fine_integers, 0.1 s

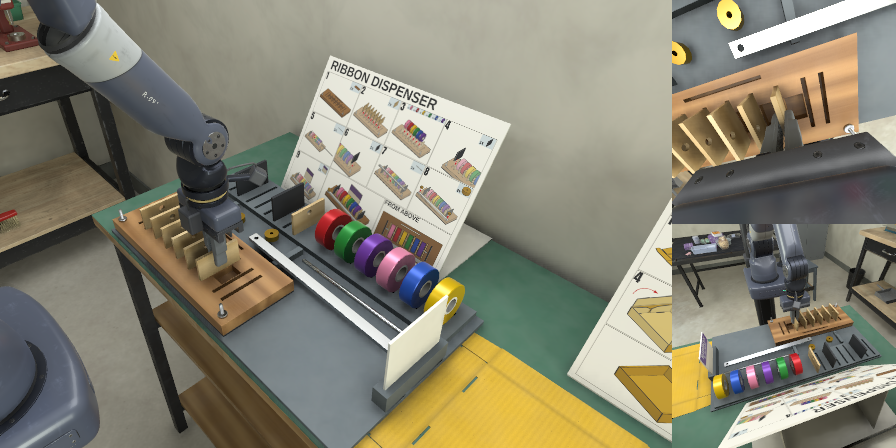R 430 47 65, 0 0 -100, 0 -100 0, 6. Base. Camera 121 -549 637, 55 56 -61, 72 -70 1
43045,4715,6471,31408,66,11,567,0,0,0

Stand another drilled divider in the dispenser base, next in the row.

43100,4761,6427,31402,66,2,1567,-18,5,2
